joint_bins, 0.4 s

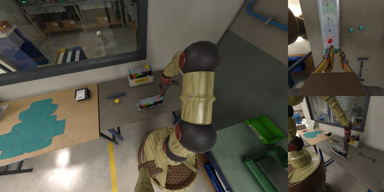R joints 19 6 37 102 0 36 -108, 485 -156 110, -1 1 -100, 100 -3 -1, 13. Torso joints 273. Base. Camera 43 168 891, 51 -17 -84, -31 -95 0

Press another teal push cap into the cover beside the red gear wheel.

128 130 129 127 128 126 128 0 128 128 128 128
